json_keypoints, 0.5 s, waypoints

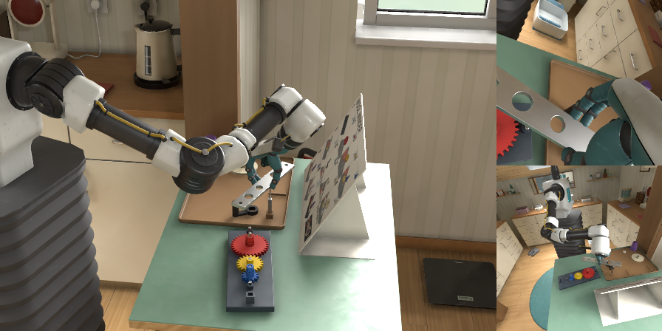R 373 -495 166, 0 -1 -100, 10 100 -1, 32, tips 15 24 124, 24 71 125, 6 71 125, -10 43 56, -22 41 51. Base. Camera -1061 -1173 1130, 77 39 -50, 45 -89 0
{"arm": {"points": [372.4, -494.0, 286.2, 370.5, -520.9, 166.4, 375.5, -468.7, 166.1], "thumb": [15.1, 23.7, 124.0], "index": [24.2, 71.1, 125.2], "middle": [6.4, 71.1, 124.9], "ring": [-10.1, 43.3, 55.8], "little": [-21.7, 41.4, 51.0]}, "base": [0.0, 0.0, 0.000]}

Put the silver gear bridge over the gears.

{"arm": {"points": [261.1, -516.2, 260.3, 268.5, -534.5, 140.4, 254.6, -499.3, 140.2], "thumb": [16.9, 46.7, 117.0], "index": [22.7, 58.4, 122.2], "middle": [6.3, 60.3, 121.7], "ring": [-10.4, 42.8, 55.9], "little": [-21.3, 41.4, 51.1]}}
